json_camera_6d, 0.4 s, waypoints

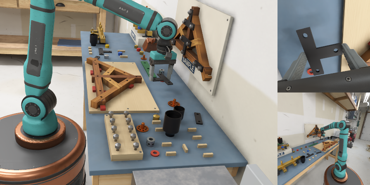R 97 -68 1294, -11 89 44, -93 7 -37, 78. Base. Camera 560, 10 -89 -44
{"arm": {"position": [0.097, -0.068, 1.294], "rotation": [0.358, 0.445, -0.821, -0.928, 0.070, -0.367], "gripper": 0.078}, "base": [0.000, 0.000, 0.000]}

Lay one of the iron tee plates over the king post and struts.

{"arm": {"position": [-0.069, -0.114, 1.279], "rotation": [0.248, 0.450, -0.858, -0.963, 0.021, -0.267], "gripper": 0.068}, "base": [0.000, 0.000, 0.000]}
